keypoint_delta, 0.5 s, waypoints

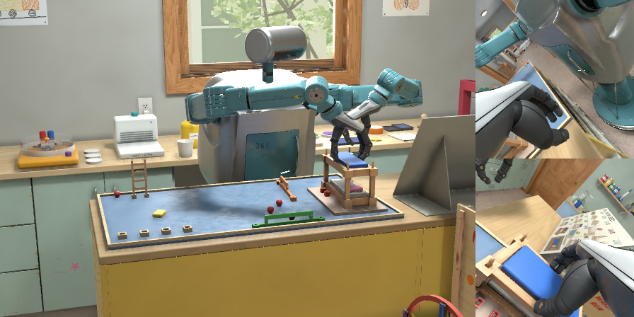R 313 450 1847, 0 100 -1, 98 0 20, 60, tips 15 8 124, 24 83 125, 7 83 125. L 387 470 2145, 0 100 0, 99 0 17, 22, tips 15 -28 124, 23 -65 125, 6 -65 125. Base. Camera 591, 0 24 97, 100 1 0

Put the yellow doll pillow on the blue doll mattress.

R501499499491500501505501503t500497500i500505500m500505500 L500500500504500501496500499t500500500i500501501m500500500 B500500500
